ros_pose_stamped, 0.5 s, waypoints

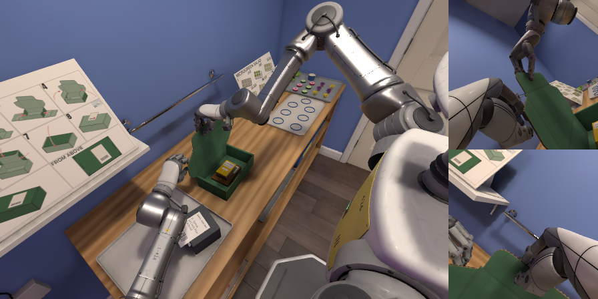R 666 -89 269, 34 6 -94, 93 14 34, 0, tips 17 43 134, 25 56 136, 5 55 134, -11 54 132. L 664 27 175, 32 -72 -62, -27 56 -79, 8, tips 17 -38 134, 25 -63 135, 6 -62 136, -11 -64 132. Base. Camera 202 338 762, 46 -55 -69, -80 -60 -5
right_pose: {position: {x: 0.6657, y: -0.0892, z: 0.2686}, orientation: {x: 0.640, y: 0.748, z: 0.135, w: 0.112}}
right_gripper: {position: 0.0000}
right_thumb: {thumb_x: 0.0172, thumb_y: 0.0426, thumb_z: 0.1339}
right_index: {index_x: 0.0249, index_y: 0.0560, index_z: 0.1356}
right_middle: {middle_x: 0.0046, middle_y: 0.0555, middle_z: 0.1338}
right_ring: {ring_x: -0.0113, ring_y: 0.0542, ring_z: 0.1321}
left_pose: {position: {x: 0.6637, y: 0.0269, z: 0.1751}, orientation: {x: -0.197, y: 0.877, z: -0.428, w: 0.089}}
left_gripper: {position: 0.0081}
left_thumb: {thumb_x: 0.0165, thumb_y: -0.0384, thumb_z: 0.1342}
left_index: {index_x: 0.0247, index_y: -0.0630, index_z: 0.1354}
left_middle: {middle_x: 0.0061, middle_y: -0.0624, middle_z: 0.1357}
left_ring: {ring_x: -0.0114, ring_y: -0.0636, ring_z: 0.1316}
base: {forward: 0.0000, left: 0.0000, turn_left: 0.000}

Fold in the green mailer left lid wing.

right_pose: {position: {x: 0.6657, y: -0.0887, z: 0.2631}, orientation: {x: 0.642, y: 0.747, z: 0.133, w: 0.111}}
right_thumb: {thumb_x: 0.0207, thumb_y: 0.0810, thumb_z: 0.1129}
right_index: {index_x: 0.0192, index_y: 0.0324, index_z: 0.1235}
right_middle: {middle_x: 0.0056, middle_y: 0.0464, middle_z: 0.1298}
right_ring: {ring_x: -0.0109, ring_y: 0.0460, ring_z: 0.1281}
left_pose: {position: {x: 0.6123, y: -0.0050, z: 0.1756}, orientation: {x: -0.239, y: 0.868, z: -0.422, w: 0.111}}
left_gripper: {position: 0.0078}
left_thumb: {thumb_x: 0.0163, thumb_y: -0.0378, thumb_z: 0.1343}
left_index: {index_x: 0.0249, index_y: -0.0625, index_z: 0.1358}
left_ring: {ring_x: -0.0114, ring_y: -0.0644, ring_z: 0.1315}
